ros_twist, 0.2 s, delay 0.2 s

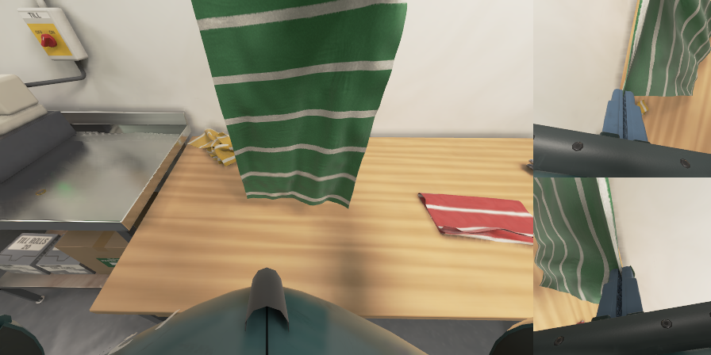R 434 -125 1339, 72 12 -68, 69 0 72, 3. L 446 114 1339, 62 -46 -63, -71 2 -71, 2. Base. Head 0 43. Camera 112 0 1282, 73 0 -68, 0 -100 0

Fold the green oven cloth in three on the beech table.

right_twist: {linear: {x: -0.001, y: 0.027, z: 0.004}, angular: {x: 0.00, y: 0.00, z: 0.00}}
right_gripper: {position: 0.002}
left_twist: {linear: {x: 0.002, y: -0.025, z: -0.004}, angular: {x: 0.00, y: 0.00, z: 0.00}}
left_gripper: {position: 0.000}
cmd_vel: {linear: {x: 0.000, y: 0.000}, angular: {z: 0.00}}
head: {pan: 0.00, tilt: 0.00}
